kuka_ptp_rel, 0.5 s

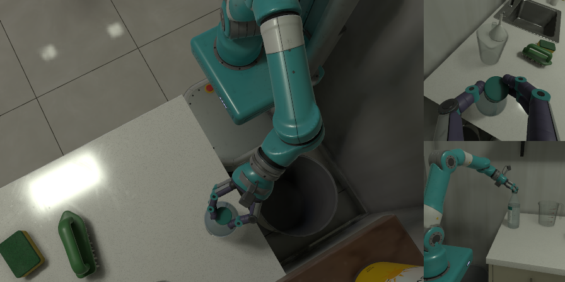R joints -70 16 86 -68 60 136, 356 416 235, 75 28 -60, 45 -88 16, 25, tips 0 -19 122, 10 18 122, -10 23 124. Torso joints 512. Camera 398 442 955, -13 -22 -97, -87 49 0

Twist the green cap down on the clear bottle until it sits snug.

PTP_REL {A1 -3.32, A2 10.63, A3 -16.36, A4 -9.36, A5 24.32, A6 0.13}
GRIP(10.3)
